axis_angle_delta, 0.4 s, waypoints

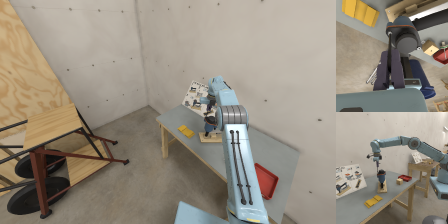R 721 156 1094, -1 0 -100, 22 -98 0, 4. Camera 20 214 1583, 73 27 -63, 34 -94 0

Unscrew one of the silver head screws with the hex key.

position: 0.0 0.0 -0.6; gripper: 0.0
